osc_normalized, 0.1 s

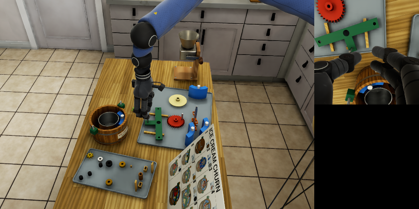R 788 -193 141, -5 2 -100, 15 99 1, 18, tips 0 -21 177, 15 19 178, -15 18 178. Base. Camera 581 627 947, 14 -73 -67, -98 -20 1

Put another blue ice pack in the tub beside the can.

[-0.183, 0.002, 0.004, -0.002, -0.017, -0.066, 0.77, 0.000, 0.000, 0.000, 0.000, 0.000, 0.000, 0.000, 0.000, 0.000, 0.000, 0.000, 0.000]
